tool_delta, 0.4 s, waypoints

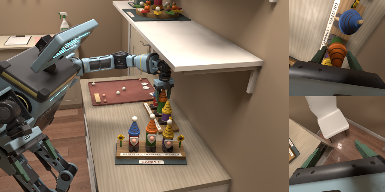R -312 652 689, 50 82 -28, -48 0 -88, 110. L 145 782 1435, 0 100 0, 91 0 43, 66. Base. Camera 920, 2 48 88, 100 -5 0

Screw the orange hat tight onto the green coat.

R500500500 L500500500500500468500 B500500500
